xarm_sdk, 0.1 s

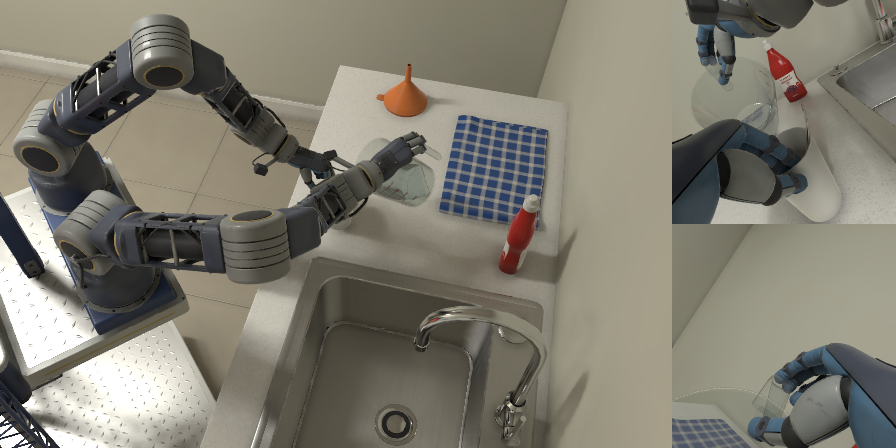R 828 -211 1129, 77 33 -55, 63 -22 75, 40, tips 14 13 105, 17 65 105, 3 65 105, -10 57 101. L 665 -139 1004, 4 -41 -91, -83 49 -26, 0, tips 13 -33 105, 20 -46 106, 6 -46 105, -9 -35 51. Camera 182 -984 2197, 31 51 -80, 86 -52 0
right.set_servo_cartesian([827.8, -211.3, 1128.8, 126.5, -22.0, 97.5])
right.set_gripper_position(419)
right.move_thumb(13.5, 12.6, 104.6)
right.move_index(17.3, 64.8, 105.1)
right.move_middle(2.9, 64.9, 105.2)
right.move_ring(-10.3, 57.1, 101.4)
left.set_servo_cartesian([664.7, -139.1, 1003.7, -163.9, -18.9, -125.8])
left.set_gripper_position(4)
left.move_thumb(13.1, -32.9, 104.8)
left.move_index(20.4, -46.1, 105.6)
left.move_middle(5.5, -45.6, 105.2)
left.move_ring(-8.7, -34.9, 50.9)

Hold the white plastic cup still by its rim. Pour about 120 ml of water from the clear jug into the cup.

right.set_servo_cartesian([819.1, -209.4, 1133.9, 124.0, -19.4, 99.4])
right.set_gripper_position(264)
right.move_thumb(16.7, 44.5, 94.6)
right.move_index(16.9, 47.0, 101.2)
right.move_middle(3.7, 54.2, 102.4)
right.move_ring(-10.3, 56.1, 101.4)
left.set_servo_cartesian([664.6, -139.0, 1003.9, -163.9, -19.0, -125.8])
left.set_gripper_position(0)
left.move_thumb(12.9, -36.6, 103.4)
left.move_index(20.1, -44.4, 105.1)
left.move_middle(5.3, -43.1, 104.1)
left.move_ring(-8.7, -34.9, 51.0)
